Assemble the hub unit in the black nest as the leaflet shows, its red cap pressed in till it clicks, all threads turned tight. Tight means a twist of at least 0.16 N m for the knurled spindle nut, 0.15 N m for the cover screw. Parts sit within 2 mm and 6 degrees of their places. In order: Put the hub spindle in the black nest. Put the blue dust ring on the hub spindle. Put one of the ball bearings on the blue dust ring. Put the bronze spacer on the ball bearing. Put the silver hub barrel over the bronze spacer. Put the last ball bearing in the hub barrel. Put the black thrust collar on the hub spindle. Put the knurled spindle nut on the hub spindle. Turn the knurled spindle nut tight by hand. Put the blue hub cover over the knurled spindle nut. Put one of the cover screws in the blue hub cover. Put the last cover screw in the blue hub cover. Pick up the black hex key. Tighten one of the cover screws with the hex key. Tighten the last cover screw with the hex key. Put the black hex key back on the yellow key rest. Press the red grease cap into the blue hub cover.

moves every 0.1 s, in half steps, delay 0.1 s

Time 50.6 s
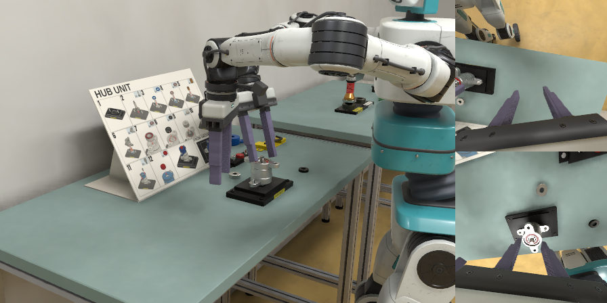C518 R521612572522593472579500562054e552537650 L494606521500600500476500403065e540527463

R522474528505500503500
R549488562512500508500
R568506586515500511500e540456580 L500500500
R572522596517500513500
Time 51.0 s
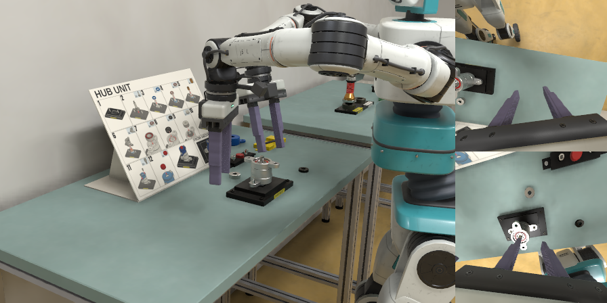C518 R531609584517596478579500562054e558529661 L494606521500600500476500403065e540527463

R572536596519500515500
R569546592519500515500
R566558585519500513500
R558568578518500511500
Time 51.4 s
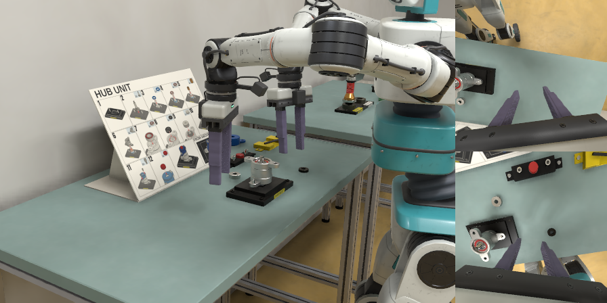C518 R546619604505600492579501562054e567525675 L494606521500600500476500403065e540527463

R547566560514498509500
R530552537509498506500e504506509
R516532519
R505512507
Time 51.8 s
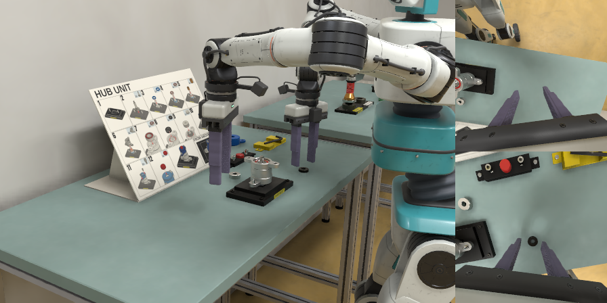C518 R554630613500600499578501562054e569527678 L494606521500600500476500403065e540528462

hold
hold
R500506500502500500500
R500514500
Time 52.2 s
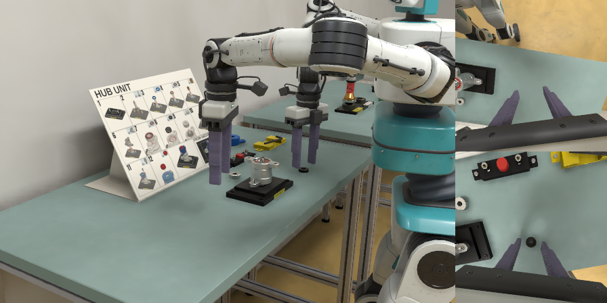C518 R554631613500600500578500562054e569528678 L494606521500600500476500403065e540527463

R502518500502502500500
R502514500
R500508500
hold
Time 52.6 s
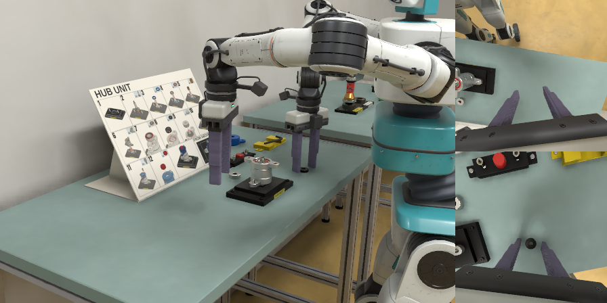C518 R554634613500600501579499562054e567529677 L494606521500600500476500403065e540527463

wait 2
R500500500500500500460
R500500500500500500460
R500500500500500500460
hold
R500500500500500500460
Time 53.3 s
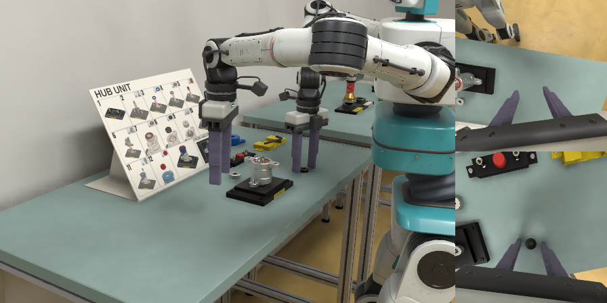C518 R554634613500600501579499562030e567529677 L494606521500600500476500403065e540527463

R500500500500500500470
hold
hold
R497490496
R492472491
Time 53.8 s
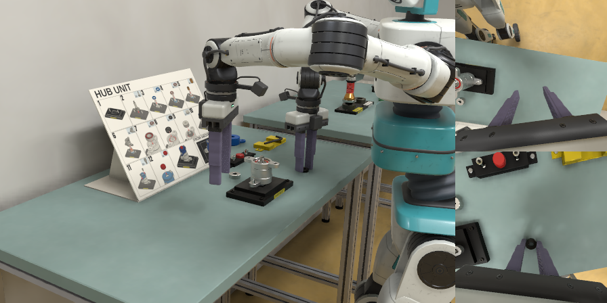C518 R554633613500600501579499562029e567529677 L494606521500600500476500403065e540528463

R481448475
R463426456
R449418439
R440424426
